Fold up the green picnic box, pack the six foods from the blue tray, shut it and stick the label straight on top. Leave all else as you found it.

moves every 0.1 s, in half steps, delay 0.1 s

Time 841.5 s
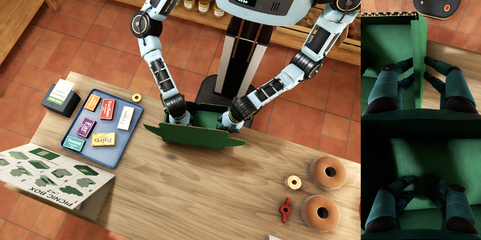C570 R491770344509600499598491485023t519480631i519520631m481520631r481480631e461690412 L538765339483598501597517485004t518512628i519491627m481491628r481512628e609712383

Lt500485493i500520489m500521488r500474485
R501520502 Lt500485493i500522487m500523487r500474485
Rt499494502 Li500524486m500524485r500473484
Rr500498501 Lt500484492m500525484r500472483
Lt500483491i500525484m500526483r500472482
Li500526484m500527483r500471481
Lt500482491i500527483m500528482r500470481
R501516502
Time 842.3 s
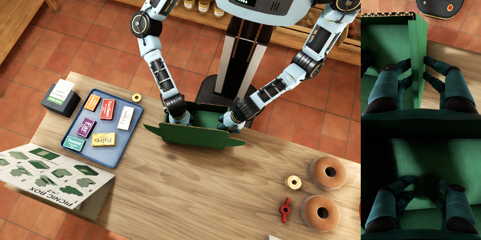C570 R491770344509600499598491485023t519481631i519520631m481520631r481481631e461690412 L538765339480598501597520485003t518511628i519491628m481491628r481510628e610713384

R501508502
R501504502499502496500 L495498498500502500500
R499504503499504496500 L493498494500506500500
R497506503499508498500 L491498488501510502500
R494506507499512498500 L489498483501514502500
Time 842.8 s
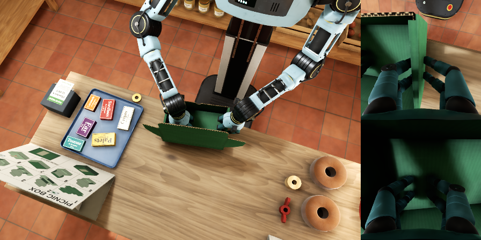C570 R491770344510600498598490484024t518479632i519520631m481520631r481479632e460690412 L538765338480598502597520484003t518510628i519491628m481491628r481510628e610712383

R495506508499518498500 L487498477501516502500i500528482m500528481r500470480
R493506509499520498500t500496501 L484498474500520500500
R493506509499520498500t501497501r500501500 L484498474500520500500
R495508508499518498500 L485498478500518500500
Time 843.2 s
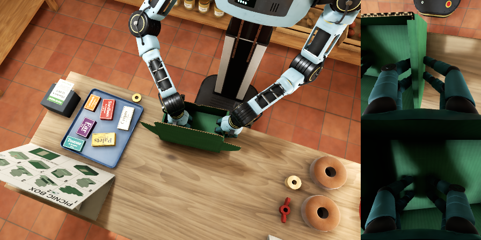C570 R490770344510599497596490475025t518478632i519520631m481520631r481479632e460690414 L536765334480598504595520475003t518510628i519491628m481491628r481510628e608711379

R496508508500514500500t501498500r500501499 L489498483500514500500
R498506507500510500500t501498500r500501499 L493498488500510500500
R500510506t501499500r500501499 L495498493
R502512506499504498500
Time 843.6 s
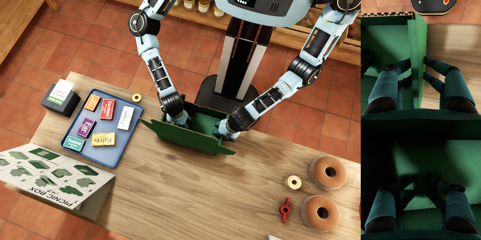C570 R489770345509600497594490468025t518479631i519520631m481520631r481480631e459691415 L534765331481598506592520468003t518510628i519491628m481491628r481510628e605709375

R504516505t501499501 L500498500498502494500
R504518505 L498498501493502481500
R504520505 L498500501489500470500
L498500501487500464500
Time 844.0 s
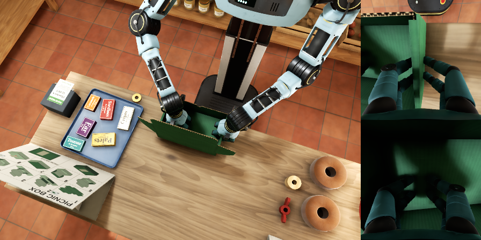C570 R489770345509600497594490467024t518480631i519520631m481520631r481481631e459691415 L534765331487599504593514466003t518510628i519491628m481491628r481510628e603708374

L500500500486500463500
L500500500486500463500
Rr500498501 L502502499485500461500
Rr500497501 L504502499485500461500i500527483m500527483r500468479
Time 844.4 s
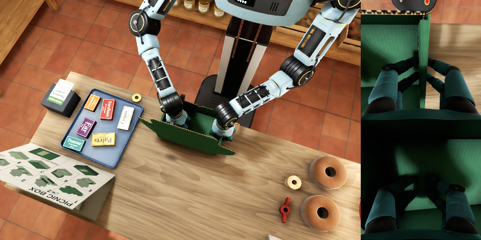C570 R488771345509600497594491467022t518481630i519520631m481520631r481482630e460691414 L533765331508600496594491466003t518511628i519492628m481492627r481511629e596705371

L506502498488500468500
hold
Rt501496503r500495502 Lt500481489i500525484m500525484r500467476
Rt501495503
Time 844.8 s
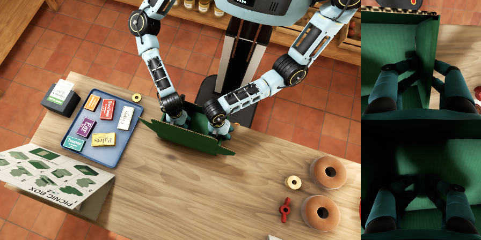C570 R488771345509600497594490467021t519482630i519520631m481520631r481483630e460691414 L534765331523597490591475468003t518511629i519492627m481492627r481511629e589702370

Rt501494503r500494502
Rr500494502 Li500524486m500525485
Rt501493503r500494502 L502500499500500500500
Rr500493502
Rt501492503
Rr500493502
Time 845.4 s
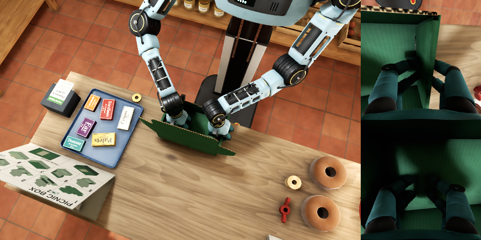C570 R489771345509600497594490467021t519482631i519520631m481520631r481482631e460691414 L534765331524597490591474468003t518511629i519492627m481492627r481511629e589702370

Rt500492502r500493502 L502500499500500500500
hold
Rr500493502 Lt500480488m500524486r500466475
Rt500492502r500493502
Lt500482490i500522488m500522488r500469478
Lt500491496i500510495m500510495r500484492
Rr500493502 Lt500501500i500499500m500499500r500501500
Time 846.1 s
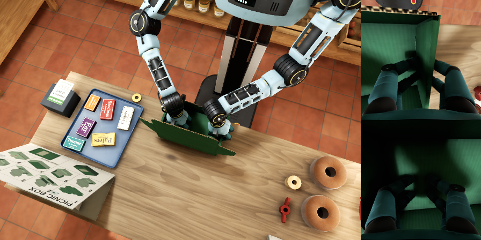C570 R489770345509600497594490467023t519481631i519520631m481520631r481481631e460691414 L534765331523597490591475468003t518511629i519492627m481492627r481511629e589702370

L502488499503500507500
L504470499507500519500
L504452499510500528500
Rt500492503 L502440499514500531500
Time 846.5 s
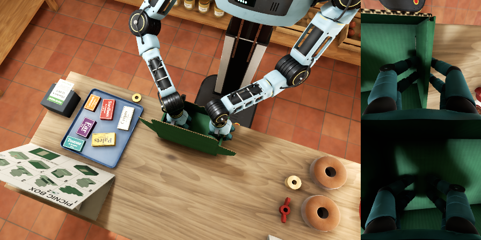C570 R489770345509600497594490467023t519481631i519520631m481520631r481480631e460691414 L534762330517598492593481467008t518513629i519490628m481490628r481513630e591703370

L500436500510500528500
L498438501508500522500i500503499m500503499
L496452501505500513500
Li500501500m500501500r500500499
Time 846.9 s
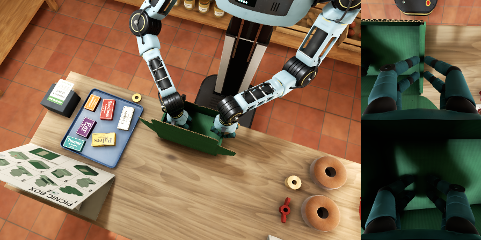C570 R489770345509600497594490467023t519480631i519520631m481520631r481480631e460691414 L534752331501600497594498466006t518513629i519491627m481491627r481513630e598705371

Rt499493502r500494502 L496490501503500501500t500502501i500496502m500496502r500502501
Lt500503502i500493503m500493503r500504501
Lt500504502i500493503m500493503
Li500495502m500495502r500503501
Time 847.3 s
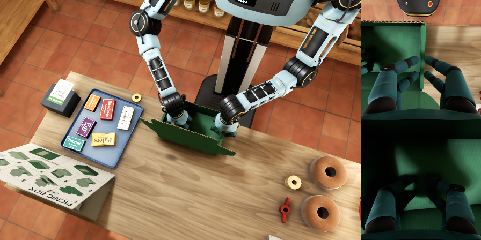C570 R489770345509600497594490467023t519480631i519520631m481520631r481480631e460691414 L533750331500600499594500466011t518515630i519487629m481487629r481515630e598705370

Li500497501m500497501
Li500498501m500498501
Rr500494502 L498500501
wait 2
Lt500495500i500505500m500505500r500496500
hold
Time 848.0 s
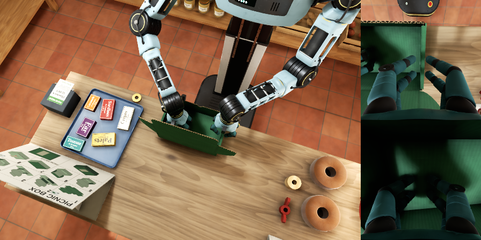C570 R489770345509600497594490467023t519480631i519520631m481520631r481480631e460691414 L533750331500600499594500466017t518517631i519483631m481483631r481517631e598705370

Lt500495500i500505500m500505500r500495500
Rr500495502 Lt500495500i500505500m500505500r500495500
Lt500495500i500505500m500505500r500496500
Lt500495500i500505500m500505500r500495500
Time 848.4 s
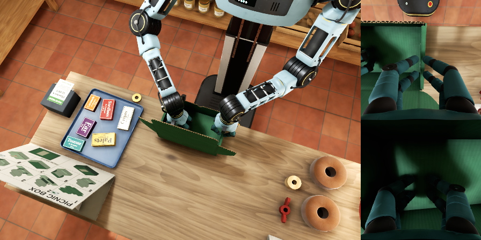C570 R489770345509600497594490467023t519480631i519520631m481520631r481480631e460691414 L533750331500600499594500466005t518510631i519489631m481489631r481511631e598705370

Lt500495500i500505500m500505500r500495500
Li500504500m500504500r500495500
L498502501t500498499i500503499m500502499r500498499
L498506501t500490495i500515493m500514493r500487494
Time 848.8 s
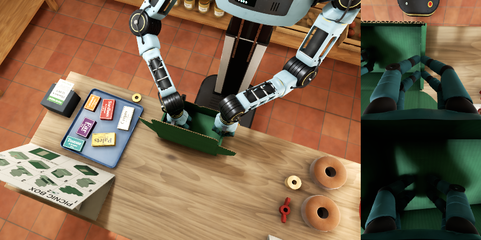C570 R489770345509600497594490467023t519480631i519520631m481520631r481480631e460691414 L533750331500600499594500466000t518506632i519492632m481493632r481507631e598705370

L498512501t500482489i500528483m500527483r500474484
L498514501t501474483i500537471m500536472r500464473
L500516500i500537471m500536472r500465473
L500514500
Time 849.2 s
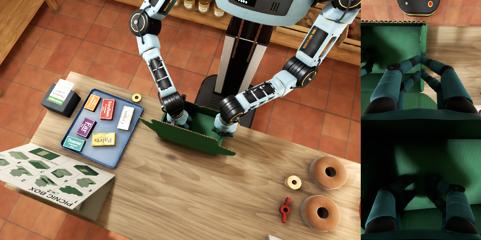C570 R489770345509600497594490467023t519480631i519520631m481520631r481480631e460691414 L533751331500600499594500467000t518504630i519494631m481496630r481505630e598705371

L500516500t500476484r500465473
L500520500
L500522500
L500522500t500477485
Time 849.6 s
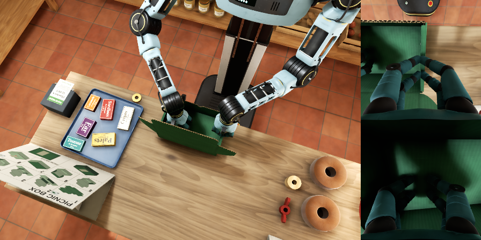C570 R489770345509600497594490467023t518480631i519520631m481520631r481480631e460691414 L533752331500600498594500466000t519503629i519494631m481496631r481505630e598705371

hold
L500522500
hold
hold
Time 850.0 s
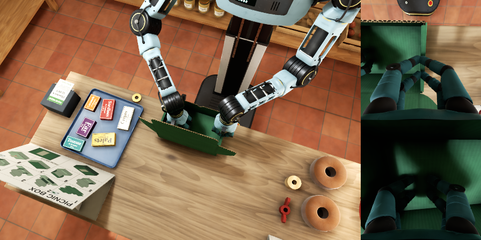C570 R489770345509600496594490467023t518480631i519520631m481520631r481480631e460691414 L533752331500600498594500467000t519503629i519494631m481495631r481504630e598705371

hold
Rt500493501r500496501
R500514504 L500512500t500479487i500536473m500534474r500468476
R500492504 L500486500t500496496i500517488m500516489r500486490
R501464504 L512464491t500524503i500483500m500482501r500519502
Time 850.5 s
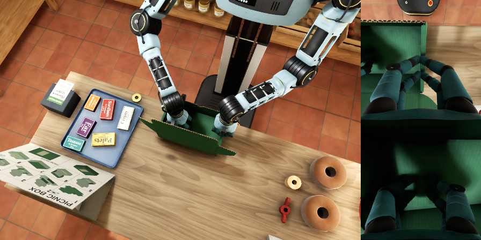C570 R489770345509600496594490467023t518480631i519520631m481520631r481480631e460691414 L533752331500600498594499467000t519503629i519494631m481495631r481505630e598705371

R501430504 L546450468498496501500t500537502i500465500m500465501r500536501
R507400506t500505499i500495499m500495499r500506499 L586454444494494502500i500463502m500463502r500537502
R510388509t500503499i500499500m500499500r500503499 L621474425493492503500t500522499i500473500m500472500
R509382512501504502500t500505499i500496499m500496499r500507498 L638492412493492503500m500486499
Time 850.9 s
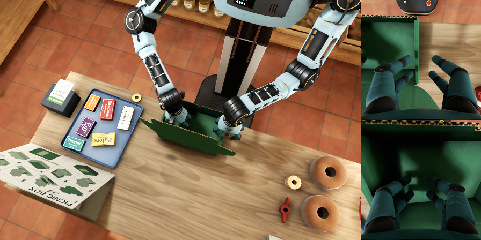C570 R489762345510599496594489466028t518475632i519519631m481519631r481477632e456688417 L538746326500600498595499468049t519535632i519469632m481470632r481532632e602706369

R503382520503510501500i500502500m500502500r500500499 L643500404492490501500r500505499
R496380534503516503500 L643504402492490501500
R488382554506524504500 L641504403492490501500e574486487
R481382569507532506500t500501500 L640504407492490501500
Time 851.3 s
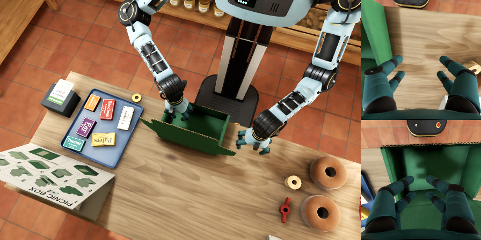C570 R490742348509599496592490462023t518479631i519518631m481518631r481481631e450683419 L561745311498600493596500473071t519544631i519457631m481457631r481544631e617705366

R480382578507536506500 L642502406492490501500
R479384581507538508500 L642504406490490502500
R480388578507538508500 L640506405490490502500
R480396573507536508500 L626516414492490501500
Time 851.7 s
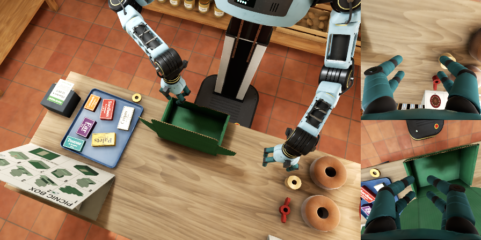C570 R486722359505600496584494446023t518480631i519520631m481519631r481480631e444675426 L585746295498599489598500478071t519544631i519457631m481456631r481544631e629702364

R483412564507530506500 L592538438
R487432550506522504500 L553552465496496500500
R492460531505514502500 L521544488
L506524498
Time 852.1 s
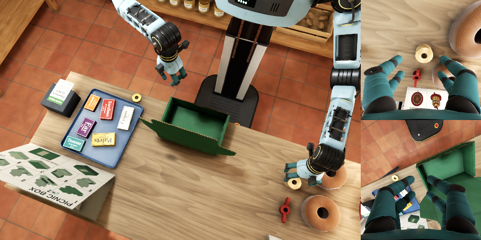C570 R483707370501600498573498431023t518480631i519520631m481519631r481480631e440668432 L602751283497599486598500482071t519544631i519457631m481456631r481544631e634698361

R498494507
hold
hold
hold
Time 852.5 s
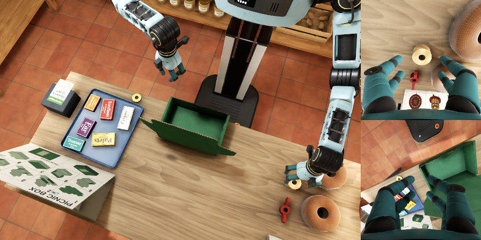C570 R482705372500600500571500429023t518480631i519520631m481519631r481480631e439667433 L603754282498599485598500483071t519544631i519457631m481456631r481544631e634699361

hold
hold
R503500501 L502498506
hold
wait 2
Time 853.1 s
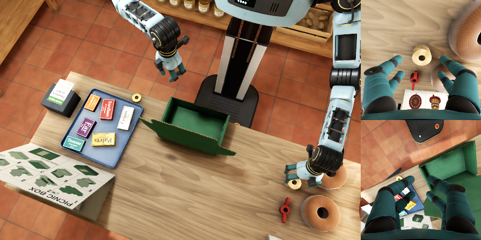C570 R483705372500600500571500429023t518480631i519520631m481519631r481480631e439667432 L603754283498599485598500483071t519544631i519457631m481456631r481544631e634699361

L501516502
L501534502
L501548504
L501554504
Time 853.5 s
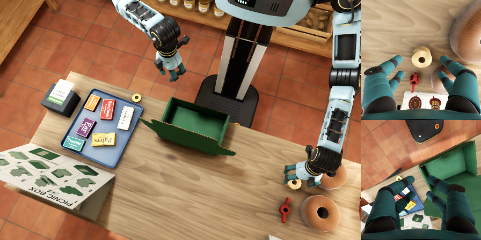C570 R483705372500600500571500429023t518480631i519520631m481519631r481480631e439667432 L603757283498599485598500483071t519544631i519457631m481456631r481544631e633699362

L503554503
L503550503
L501534504
hold
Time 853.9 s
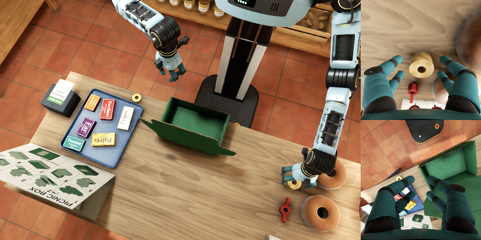C570 R483705372500600500571500429023t518480631i519520631m481519631r481480631e439667432 L603766283498599486598500483071t519544631i519457631m481456631r481544631e631700362

hold
hold
L501500502
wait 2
Lt500494500i500505500m500505500r500495500
hold
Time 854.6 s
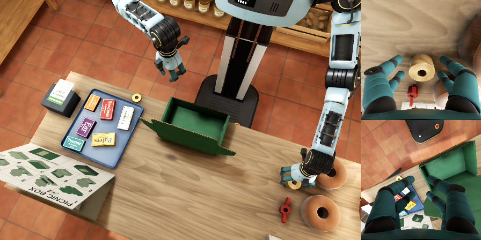C570 R483705372500600500571500429023t518480631i519520631m481519631r481480631e439667432 L603768283498599485598500483071t519544631i519457631m481456631r481544631e631700362

Lt500494500i500505500r500495500
Lt500495500i500505500m500505500r500495500
Lt500495500i500505500m500505500r500495500
Lt500495500i500505500m500505500r500495500
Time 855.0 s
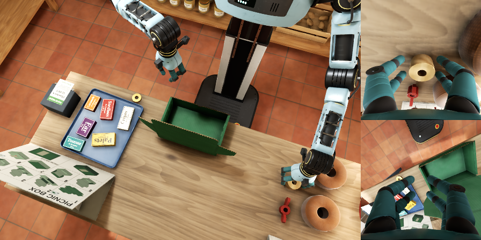C570 R483705372500600500571500429023t518480631i519520631m481519631r481480631e439667432 L603768283498599485598500483059t519537631i519462631m481461631r481539631e631700362

Lt500495500i500505500m500505500r500495500
Lt500495500i500505500m500505500r500495500
Lt500495500i500505500m500505500r500495500
Lt500495500i500505500m500505500r500495500
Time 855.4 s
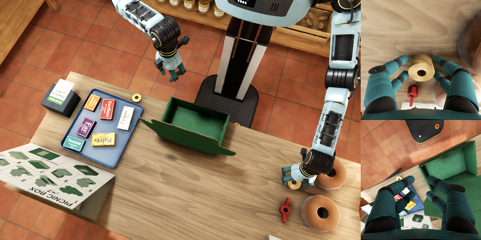C570 R483705372500600500571500429023t518480631i519520631m481519631r481480631e439667432 L603768283498599485598500483048t519531631i519467631m481467631r481534631e631700362

Lt500495500i500505500m500501500r500500501
Lt500495500i500505500r500501500
Lt500495500i500505500
Lt500496500i500505500
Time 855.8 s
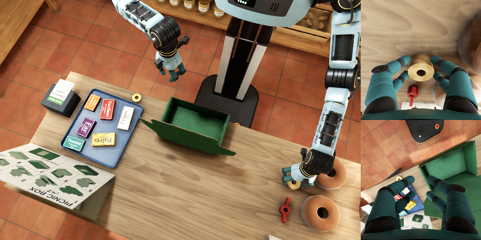C570 R483705372500600500571500429023t518480631i519520631m481519631r481480631e439667432 L603767283498599485598500483036t519525631i519473631m481468631r481533632e631700362

Lt500496500i500505500
Lt500496500i500505500
Lt500501500i500505500
Li500505500
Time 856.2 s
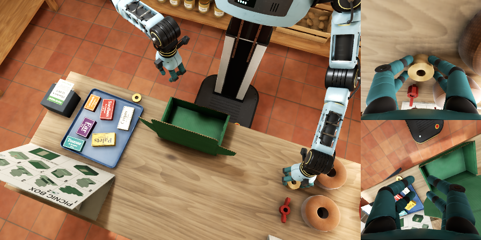C570 R483705372500600500571500429023t518480631i519520631m481519631r481480631e439667432 L603768283498599485598500483027t519521631i519478631m481468631r481533631e631700362

Lt500497499i500504499m500505499r500495499
Lt500492498i500509497m500511498r500489498
Lt500489497i500513495m500516497r500483497
Lt500494499i500508497m500512498r500489499
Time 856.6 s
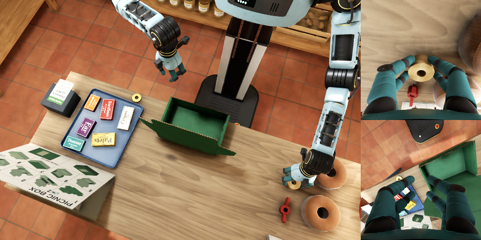C570 R483705372500600500571500429023t518480631i519520631m481519631r481480631e439667432 L603768283498599485598500483021t519519630i519482631m481469631r481532631e631700362

L501494502t500496499m500511498
L493476505r500489498
L479458508
L445460512
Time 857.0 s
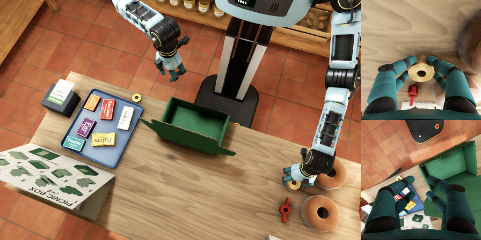C570 R483705372500600500571500429023t518480631i519520631m481519631r481480631e439667432 L603767283498599485598500483016t519517630i519484630m481470631r481532631e631700362

L408474517
L382488523
R499500503 L372496524
L371498525
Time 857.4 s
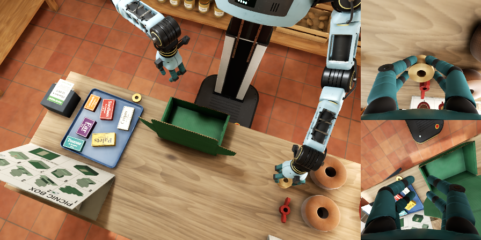C570 R483705372500600500571500429023t518480631i519520631m481519631r481480631e439667432 L590762285498599485598499483014t519516630i519485629m481469631r481532631e626701361

L374500524
L395508522
L421518517t499497499i500506498m500512498r500487498
L455528510t499496498i500507497m500514497r500486497
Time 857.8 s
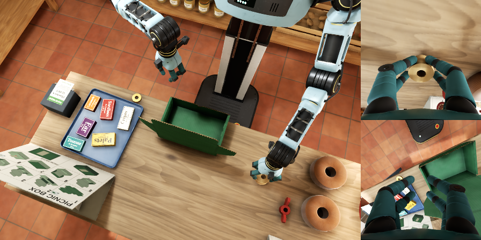C570 R482705372500600500571500429023t518480631i519520631m481519631r481480631e439667432 L570762288498599485599499483014t519516630i519485629m481469631r481532631e614701360

L481532505t500495498i500509497m500516497r500484497
L496524501t500495498
L501512502i500508497
Lm500515496
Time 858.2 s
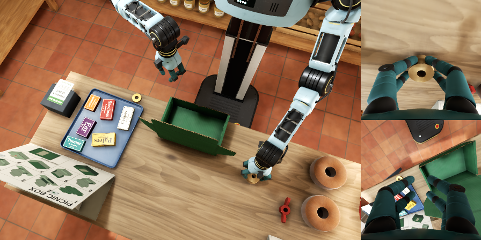C570 R482705372500600500571500429023t518480631i519520631m481519631r481480631e439667432 L564767290498599485598499483012t519515629i519486629m481470631r481532631e609700359

Lt500497499i500506498m500514497r500486497
Lt500496499i500507498m500515497r500484497
hold
Lt499498499i500504498m500513497r500486497
Lt499510502i500491501m500503499r500495499
Lt499522502i500477502m500492500r500505500
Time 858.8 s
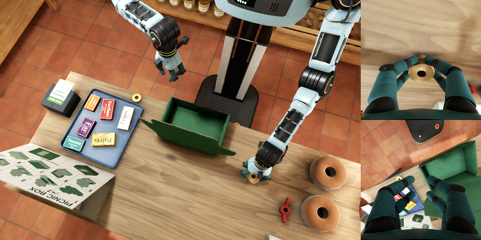C570 R482705372500600500571500429023t518480631i519520631m481519631r481480631e439667432 L564767289498599485598500483012t519515629i519487629m481470631r481532631e609700359

Lt500525502i500472502m500489500r500509500
Lt500519500i500477501m500488500r500510500
Lt500509500i500488500m500493500r500507500
Lt500503500m500497500r500503500
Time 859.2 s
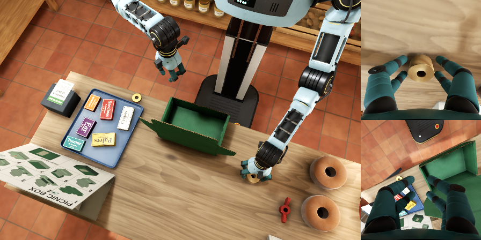C570 R482705372500600500571500429023t518480631i519520631m481519631r481480631e439667432 L564768290498599485598500483060t519539631i519463631m481461631r481539631e609700359

Li500499500
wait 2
L503484501
L501456502
L507424506e517506504
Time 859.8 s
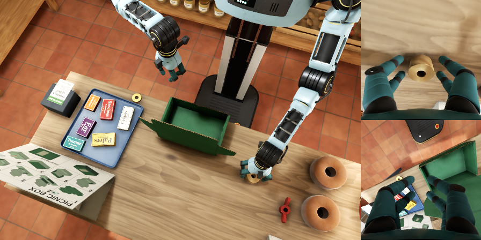C570 R482705372500600500571500429023t518480631i519520631m481519631r481480631e439667432 L564767289498599485598500483067t519542631i519458631m481458631r481542631e609700359

Re497494499 L514398514500502504500
L538392533499504509500
L571396559496510518500
L604406583496514525500
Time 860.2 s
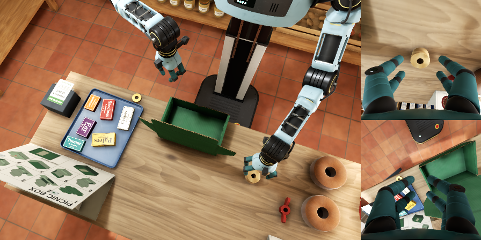C570 R482705372500600500571500429023t518480631i519520631m481519631r481480631e439667432 L565753291495599484598502482067t519542631i519458631m481458631r481542631e614702361

L624414599494518530500
L632418607495520532500e640508612
L632420609495520532500e627494623
L630420607497520533500e607484631
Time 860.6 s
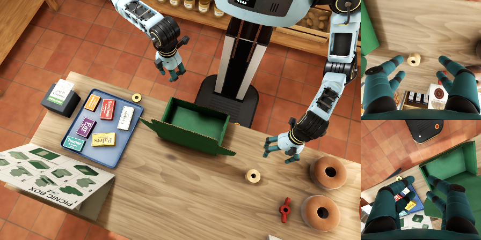C570 R483705372500600500571500429023t518480631i519520631m481519631r481480631e439666432 L583738306478596482595516473067t519542631i519458631m481458631r481542631e637706376

L627420606497520531500e585476637
L627420606495520532500e558476638
L627422606495520532500e535476634
L629424605495520532500e532462627
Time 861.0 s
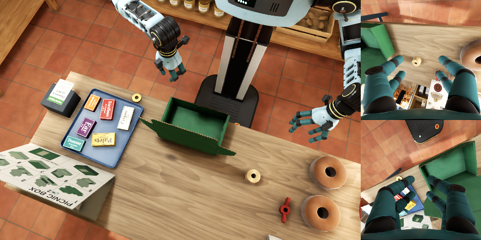C570 R483705372500600500571500429023t518480631i519520631m481519631r481480631e439666432 L604724323458589482587533462067t519542631i519458631m481458631r481542631e653703400

L627424604497518531500e537444616
L615430596496518529500e537436599
L597440581496514525500e533440577
L569456558496512518500r500499500e521458550
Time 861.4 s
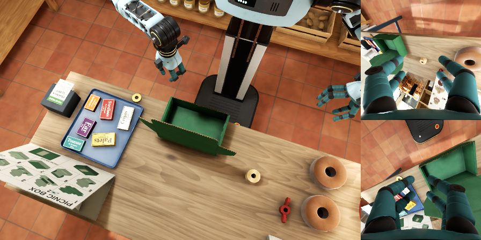C570 R483705372500600500571500429023t518480631i519520631m481519631r481480631e439666432 L624712340441579484575546453067t519542631i519458631m481458631r481542631e658696420

L539474530
L516490513
hold
hold
